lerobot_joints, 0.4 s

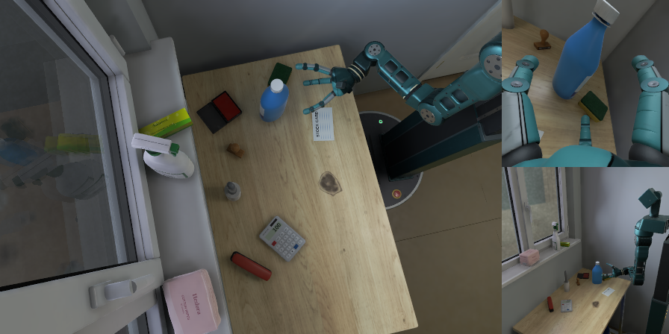R joints 59 -6 91 76 -95 5, 435 -167 157, 95 -8 -30, -8 -100 0, 148, tips 0 -85 152, 73 42 153, -73 42 153. Torso joints 813. Camera 698 298 1392, -3 -18 -98, -99 15 1
{"j1.pos": 59.4, "j2.pos": -6.4, "j3.pos": 91.0, "j4.pos": 76.4, "j5.pos": -94.5, "j6.pos": 4.9, "grip.pos": 100, "thumb_x.pos": 0.0, "thumb_y.pos": -84.7, "thumb_z.pos": 152.4, "index_x.pos": 73.1, "index_y.pos": 42.2, "index_z.pos": 152.7, "middle_x.pos": -72.7, "middle_y.pos": 42.0, "middle_z.pos": 152.6, "t1.pos": 813.5}

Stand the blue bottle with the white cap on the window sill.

{"j1.pos": 57.8, "j2.pos": -5.7, "j3.pos": 90.3, "j4.pos": 76.2, "j5.pos": -93.0, "j6.pos": 5.3, "grip.pos": 100, "thumb_x.pos": 0.0, "thumb_y.pos": -84.7, "thumb_z.pos": 152.4, "index_x.pos": 73.7, "index_y.pos": 42.0, "index_z.pos": 152.6, "middle_x.pos": -72.4, "middle_y.pos": 42.4, "middle_z.pos": 152.6, "t1.pos": 813.4}
